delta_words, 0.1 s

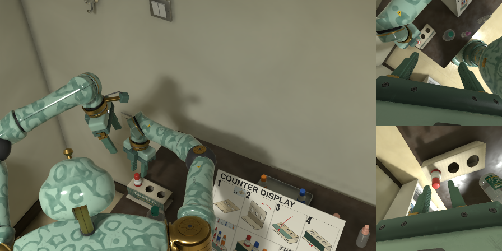R -240 1522 1211, -11 98 -13, 78 1 -63, 36. L -270 1207 1087, 26 97 -1, -4 0 -100, 84. Base. Camera 1650, -3 73 68, 100 4 0

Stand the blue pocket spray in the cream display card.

R right 50 up 8 away 4 tipaway 1 open 3 L right 1 B500500500
